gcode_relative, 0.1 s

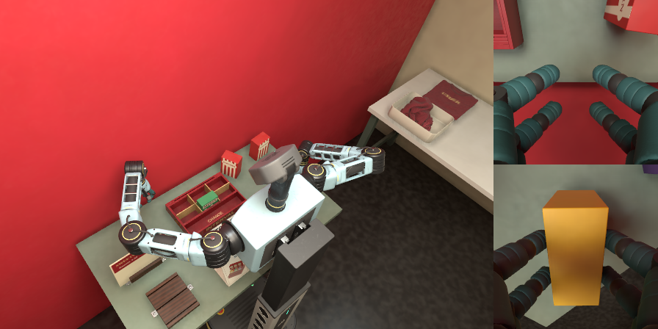R 253 -418 108, 0 0 -100, 69 -72 0, 39, tips 19 -27 130, 19 28 131, -19 28 131, -19 -27 131. L 550 259 177, 0 0 -100, 1 100 0, 26, tips 19 21 131, 19 -21 131, -19 -20 131, -19 21 131. Base. Camera -325 562 1548, 43 -45 -78, -64 -76 9

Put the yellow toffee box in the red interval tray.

T1 G91 G1 X14.1 Y17.4 Z8.4 A0.4 B0.1 C1.9 S24.0
